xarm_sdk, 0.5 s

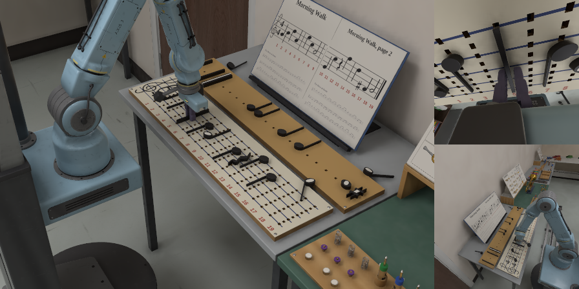R 408 13 14, 0 -1 -100, 1 -100 1, 12. Base. Camera -312 -1283 1038, 42 67 -61, 84 -54 -1
arm.set_servo_cartesian([408.3, 13.4, 14.2, 179.5, 0.0, 0.3])
arm.set_gripper_position(142)
base.move(0.0, 0.0, 0.0)

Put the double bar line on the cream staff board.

arm.set_servo_cartesian([437.1, 38.3, 53.5, 179.5, -0.1, 0.3])
arm.set_gripper_position(283)
base.move(0.0, 0.2, 0.0)
